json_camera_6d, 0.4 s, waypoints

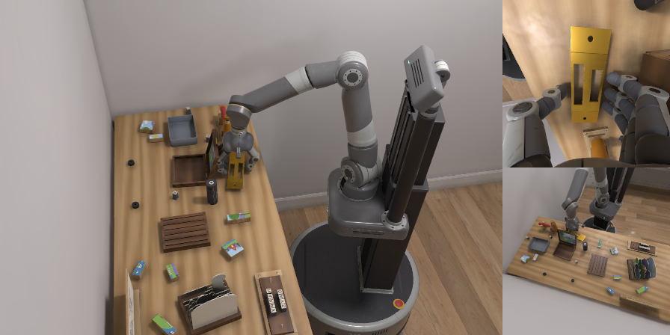R -56 -7 1987, -6 71 70, -100 -6 -3, 68, tips 0 -47 176, 30 44 178, 0 44 178, -30 44 178. Base. Camera 1433, 1 -71 -71
{"arm": {"position": [-0.056, -0.007, 1.987], "rotation": [-0.027, 0.702, -0.712, -0.998, -0.064, -0.025], "gripper": 0.068, "thumb": [0.000, -0.047, 0.176], "index": [0.030, 0.044, 0.178], "middle": [0.000, 0.044, 0.178], "ring": [-0.030, 0.044, 0.178]}, "base": [0.000, 0.000, 0.000]}

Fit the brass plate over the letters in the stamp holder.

{"arm": {"position": [-0.057, -0.003, 1.991], "rotation": [-0.027, 0.702, -0.711, -0.998, -0.065, -0.027], "gripper": 0.068, "thumb": [0.000, -0.047, 0.176], "index": [0.030, 0.045, 0.178], "middle": [0.000, 0.045, 0.178], "ring": [-0.030, 0.044, 0.178]}, "base": [0.000, 0.000, -0.001]}
